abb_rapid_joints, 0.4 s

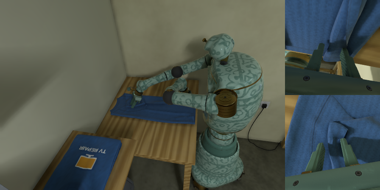R joints 74 0 -65 35 71 -59 22, 716 -36 31, 47 26 -84, 44 -90 -4, 34. L joints 89 -13 -111 88 125 -78 118, 253 -127 26, -37 -2 -93, 1 -100 1, 34. Torso joints 300. Base. Camera 239 951 1042, 27 -72 -64, -96 -25 -12
T_ROB_R: MoveAbsJ [74.2,0.3,-65.3,34.8,71.2,-58.9,21.8], vmax, fine, tool0;
T_ROB_R: g_MoveTo 33.6;
T_ROB_L: MoveAbsJ [89.3,-12.9,-111.3,88.1,125.5,-78.0,118.5], vmax, fine, tool0;
T_ROB_L: g_MoveTo 34.3;
Set_torso [299.6];
Set_base [0.0,0.0,0.0];

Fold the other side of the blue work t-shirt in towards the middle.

T_ROB_R: MoveAbsJ [74.6,-2.0,-62.4,30.9,76.1,-60.3,16.2], vmax, fine, tool0;
T_ROB_L: MoveAbsJ [90.7,-12.5,-112.6,89.2,128.3,-80.8,118.9], vmax, fine, tool0;
Set_base [0.0,-0.1,0.0];
